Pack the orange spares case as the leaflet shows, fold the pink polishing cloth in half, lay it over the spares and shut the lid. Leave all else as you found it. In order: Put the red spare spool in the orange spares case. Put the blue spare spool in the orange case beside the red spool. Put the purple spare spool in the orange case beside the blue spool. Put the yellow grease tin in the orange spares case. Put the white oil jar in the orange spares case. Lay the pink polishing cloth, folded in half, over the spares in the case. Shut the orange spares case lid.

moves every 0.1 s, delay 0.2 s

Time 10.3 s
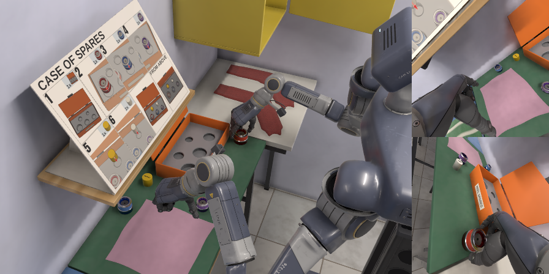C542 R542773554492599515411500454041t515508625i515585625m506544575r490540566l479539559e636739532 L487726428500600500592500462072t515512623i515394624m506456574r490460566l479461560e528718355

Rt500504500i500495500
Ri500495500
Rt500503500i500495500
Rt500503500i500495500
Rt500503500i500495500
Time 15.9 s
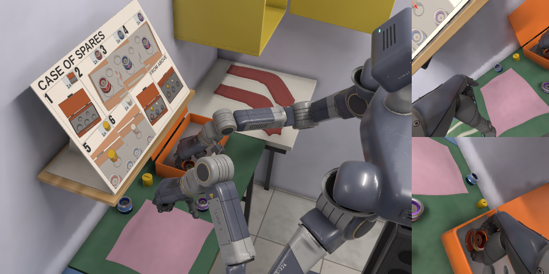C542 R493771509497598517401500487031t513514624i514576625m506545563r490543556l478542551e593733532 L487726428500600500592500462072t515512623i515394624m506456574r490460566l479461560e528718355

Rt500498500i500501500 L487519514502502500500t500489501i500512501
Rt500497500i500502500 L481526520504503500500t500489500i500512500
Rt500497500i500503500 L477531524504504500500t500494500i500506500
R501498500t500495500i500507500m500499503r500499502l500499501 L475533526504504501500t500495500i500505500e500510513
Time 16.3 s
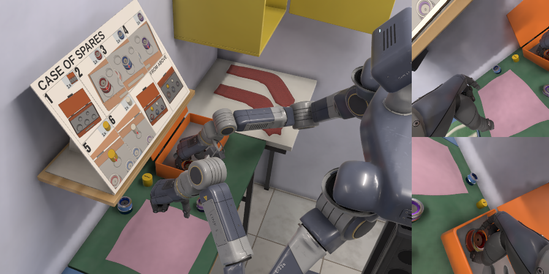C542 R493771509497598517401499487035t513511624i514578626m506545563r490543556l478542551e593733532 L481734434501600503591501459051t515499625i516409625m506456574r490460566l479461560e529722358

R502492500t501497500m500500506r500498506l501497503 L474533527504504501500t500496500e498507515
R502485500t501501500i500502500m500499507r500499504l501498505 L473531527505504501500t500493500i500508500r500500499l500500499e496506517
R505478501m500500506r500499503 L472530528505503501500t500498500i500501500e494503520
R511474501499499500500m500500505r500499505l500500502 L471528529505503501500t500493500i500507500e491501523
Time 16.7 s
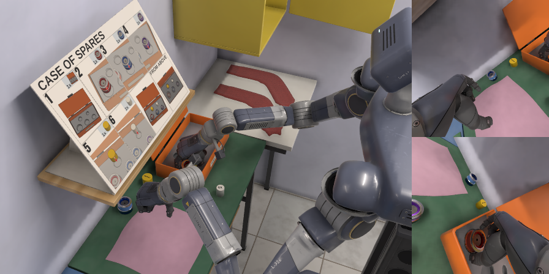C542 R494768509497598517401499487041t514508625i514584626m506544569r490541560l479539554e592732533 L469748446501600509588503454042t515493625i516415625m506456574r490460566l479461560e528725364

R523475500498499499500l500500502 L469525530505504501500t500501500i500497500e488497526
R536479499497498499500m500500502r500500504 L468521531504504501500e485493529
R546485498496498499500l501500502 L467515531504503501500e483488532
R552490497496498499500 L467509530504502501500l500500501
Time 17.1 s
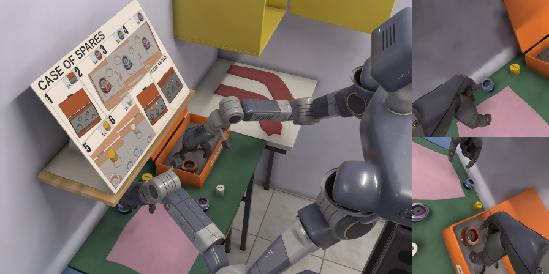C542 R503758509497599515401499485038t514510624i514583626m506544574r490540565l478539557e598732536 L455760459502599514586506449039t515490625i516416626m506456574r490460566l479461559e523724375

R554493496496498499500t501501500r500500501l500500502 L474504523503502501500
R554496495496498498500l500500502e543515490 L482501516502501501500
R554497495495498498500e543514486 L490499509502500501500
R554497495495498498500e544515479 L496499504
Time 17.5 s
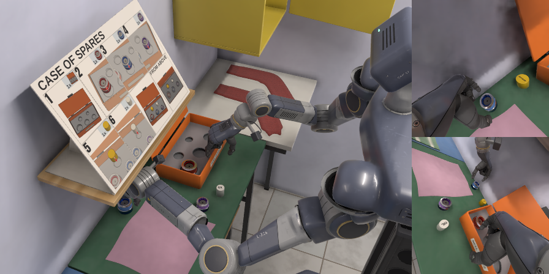C542 R525755508498600509402499483038t515511625i514583626m506544574r490540566l478539559e616740533 L444764470503598518584508446041t515492625i516415625m506456574r490460566l479461560e517719388

R552498495496498498500e543513473
R549499495497498498500e541509472
R540499496497498498500
R529499497
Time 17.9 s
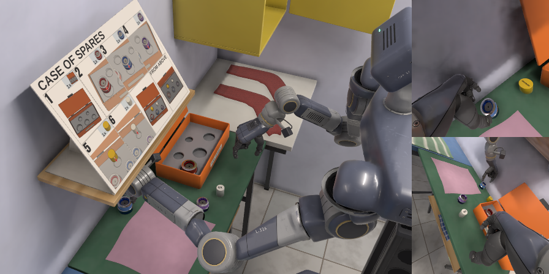C542 R545753506499600503402499480037t515511625i514583626m506544574r490540566l479539560e632745524 L442764471502598519584509447041t515492625i516415625m506456574r490460566l479461560e517718389

R517500498498499499500
R508500499
R504500499
hold
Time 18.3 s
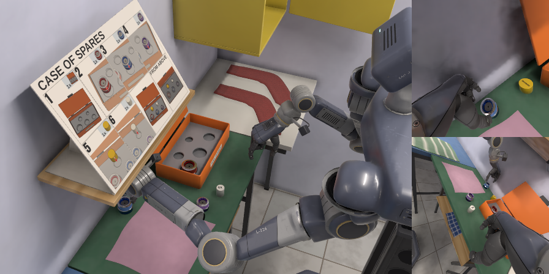C542 R556753505500600500402500479037t515511625i514583626m506544574r490540566l479539560e644745517 L443764471502598519584509447041t515492625i516415625m506456574r490460566l479461560e517718389

hold
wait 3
L501498499
L502498499
hold
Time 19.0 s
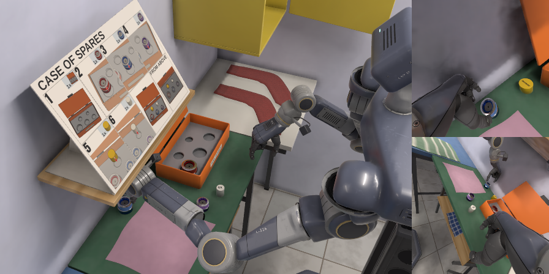C542 R556753505500600500402500479037t515511625i514583626m506544574r490540566l479539560e644745517 L442764471502598519584509447041t515492625i516415625m506456574r490460566l479461560e517718389

hold
hold
L501505499t500499500i500501500
L500510499t500494500i500507500m500500499l500500499
L500517500t500498500i500503500m500500501
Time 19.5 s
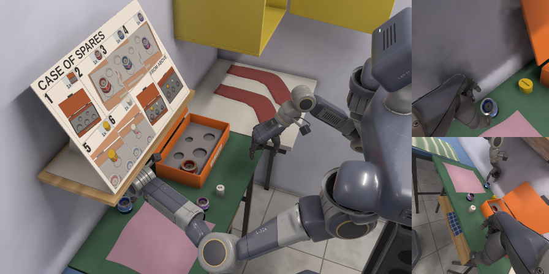C542 R556753505500600500402500479037t515511625i514583626m506544574r490540566l479539560e644745517 L443764471502598519584509447041t515492625i516415625m506456574r490460566l479461560e517719389

L500520500t500494500i500506500m500501500
L501519499t499500500i500499500m500500501r500500501
L501513499
R501500499 L501506500t500502500l500500501
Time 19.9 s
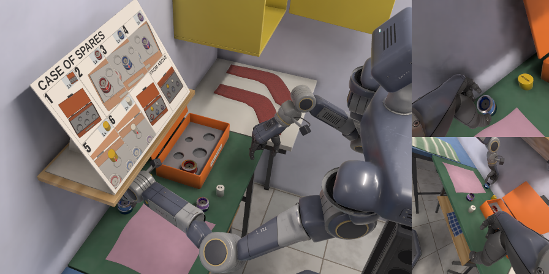C542 R556753505500600500402500479037t515511625i514583626m506544574r490540566l479539560e644745517 L442771471502598519584509447033t515487625i516420626m506457574r490460566l479461559e519721391

hold
hold
Lt500496500i499504500
Lt500495500i499505500
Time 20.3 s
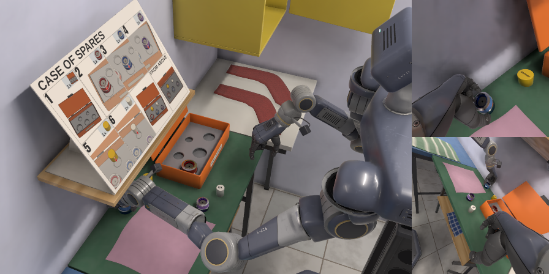C542 R556753505500600500402500479037t515511625i514583626m506544574r490540566l479539560e644745517 L442774471502598519584509447036t515488625i516418626m506456575r490460566l478461560e519721391

Lt500495500i500505500
Lt500496500i500506500
Lt500496500i500506500
Lt500496500i500501500
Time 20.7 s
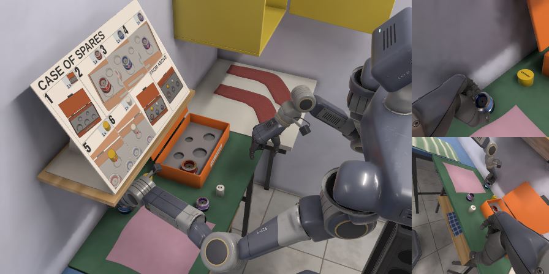C542 R556753505500600500402500479037t515511625i514583626m506544574r490540566l479539560e644745517 L442774471502598519584509447028t515483625i515424626m506456575r490460566l478461560e519721391

Lt500493499i501507499m500500499r500500499l501500499
Lt501485497i502515497m500500497r500500497l501500497
Lt502479495i503523494
Lm500500497r500500497l501500497
Lt501478495i502523494m500500497r500500497l501500497
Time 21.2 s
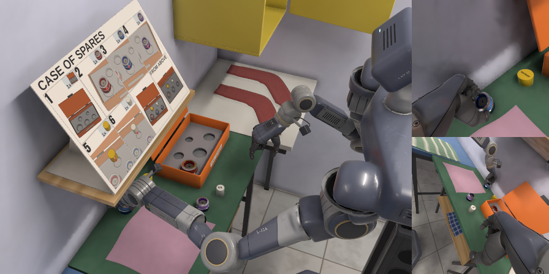C542 R556753505500600500402500479037t515511625i514583626m506544574r490540566l479539560e644745517 L442774471502598519584509447025t515481625i515425625m506456573r490460565l479461558e519721391

Lm500500497
Lm500500497r500500497l500500498
L501498499t502477495i503522495m500500497r500500497l500500498
L502493500
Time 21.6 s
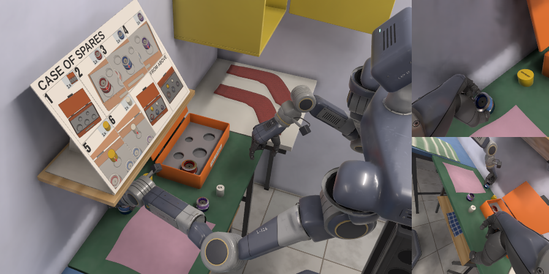C542 R556753505500600500402500479037t515511625i514583626m506544574r490540566l479539560e644745517 L442774471502598519584509447025t515481624i514426625m506456569r491460561l479461555e519721391

L505487501500501500500m500500497r500499497l500499498
L516481506e498498492
L529478512500501500500m500500497r499499498
L539477518500501500500
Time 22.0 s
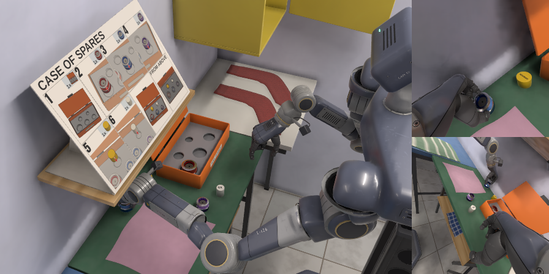C542 R556753505500600500402500479037t515511625i514583626m506544574r490540566l479539560e644745517 L445769472502598519584509446025t515481625i514426625m506456565r491459558l479460552e519721389

L545477523500502499500m500499498r499499499l500499499
L546479527500502499500
L544481530500503500500e499499511
L542483534500503500500t501477495r500498499l500499500e497495517
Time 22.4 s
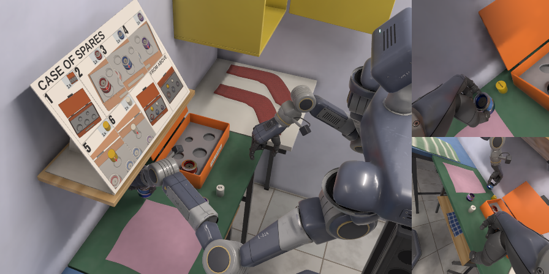C542 R556753505500600500402500479037t515511625i514583626m506544574r490540566l479539560e644746517 L463760482503598519583509444025t515481625i514426625m506455563r490458557l478459551e520723388

L540485537500503500500e496494523
L537488540500504499500
L535491542500504499500
L534495545500504500500
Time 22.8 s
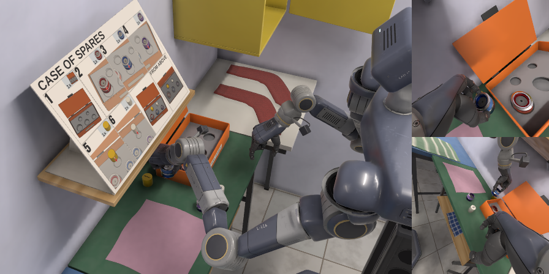C542 R556753505500600500402500479037t515511625i514583626m506544574r490540566l479539560e644746517 L481754498504598519580508440025t515481625i514426625m506455563r490457556l478458551e519721397

L532499546500504500500e503490538
L530502545500504500500e505489538
L528504543501504500500e508490537
L523504535501504500500
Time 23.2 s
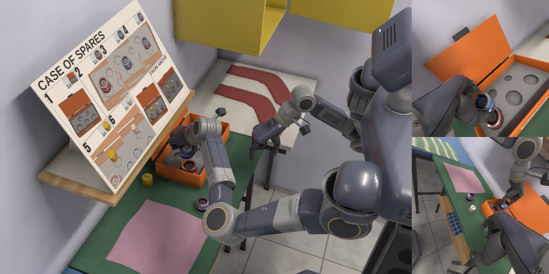C542 R556753505500600500402500479037t515511625i514583626m506544574r490540566l479539560e644745517 L493753516505598518576508436025t515481625i514426625m506455563r490457556l478458551e520719409

L517502525
L510501514
L504500505500501500500
L500499500
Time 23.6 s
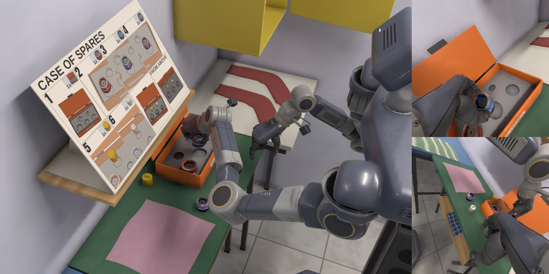C542 R556753505500600500402500479037t515511625i514583626m506544574r490540566l479539560e644745517 L503755530506598518574508433025t515481625i514426625m506455563r490457556l478458551e524715424

L500499499501500500500
L501499499
hold
hold
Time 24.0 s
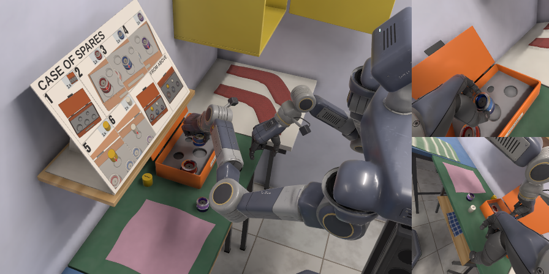C542 R556753505500600500402500479037t515511625i514583626m506544574r490540566l479539560e644745517 L503755531506598519573508432025t515481625i514426625m506455563r490457556l478458551e524715424

hold
L500499498
hold
L500499498
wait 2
L501505498
L502511498
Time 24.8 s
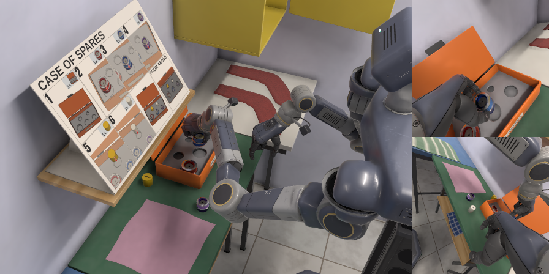C542 R556753505500600500402500479037t515511625i514583626m506544574r490540566l479539560e644745517 L502755531506598519573508432025t515481625i514426625m506455563r490457556l478458551e524715424

L502520498
L502525498
L501522499
L501517499
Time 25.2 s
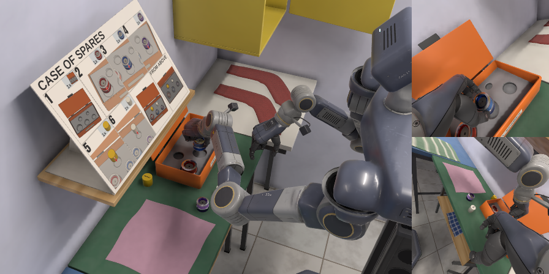C542 R556753505500600500402500479037t515511625i514583626m506544574r490540566l479539560e644745517 L503762530506598519573508432025t515481625i514426625m506455563r490457556l478458551e525717424

L500513498500500501500
L501511498
L501508499
L500504499
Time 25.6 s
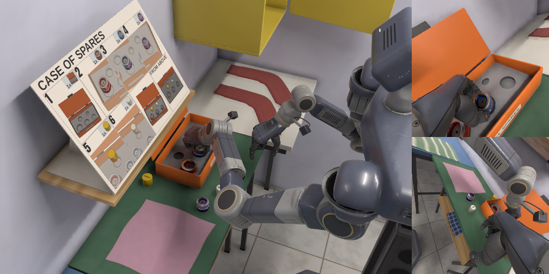C542 R556753505500600500402500479037t515511625i514583626m506544574r490540566l479539560e644745517 L503770530506598519573508432025t515481625i514426625m506455563r490457556l478458551e528721424

hold
hold
Lt501488498i502511498
L501500499t500501500i500501500
Lt500502500i500499500
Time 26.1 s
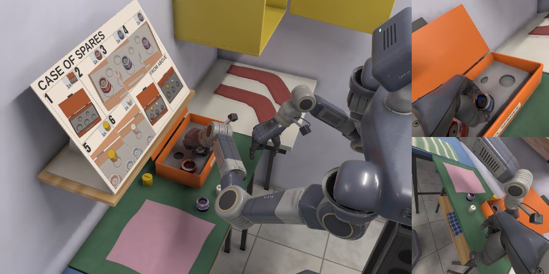C542 R556753505500600500402500479037t515511625i514583626m506544574r490540566l479539560e644745517 L503771530506598519573508432025t515481625i514426625m506455563r490457556l478458551e528721424

Lt500503500i500498500
Lt500503500i500497500
Lt500505500i500494500m500501503r500501502l500501501
Lt500504500i500495500m500501507r500504503l500500503
Lt500502500m500501508r500501505l500501503
